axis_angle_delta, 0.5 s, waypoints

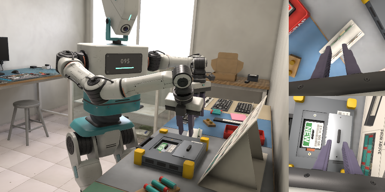R 525 47 135, -21 40 -89, 89 45 -1, 28. L 340 332 111, 10 0 -99, 3 -100 0, 28. Base. Camera 1172 -663 492, -77 59 -23, 60 80 5

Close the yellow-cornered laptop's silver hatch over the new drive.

right position: -0.2 1.7 -1.7; rotation: 0.34 -0.17 0.92 1.7
left position: -5.0 16.2 -0.7; rotation: -0.06 0.14 0.99 36.0
base: 0.0 0.0 0.0
